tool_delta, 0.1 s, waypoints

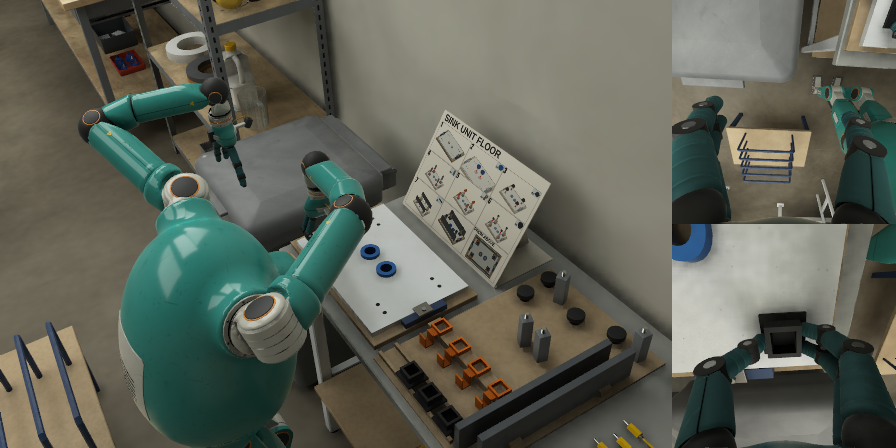R -148 1242 1445, -2 100 -1, -88 -2 -48, 32, tips 0 -25 145, 12 24 146, -12 24 146. L -384 1082 1570, 0 100 0, 49 0 -87, 126, tips 0 75 145, 12 -74 147, -12 -74 147. Base. Camera 2158, -6 64 77, 100 9 0

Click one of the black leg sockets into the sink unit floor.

R500500499500501500485t500519493i500484495m500484495 L501500500 B500500500
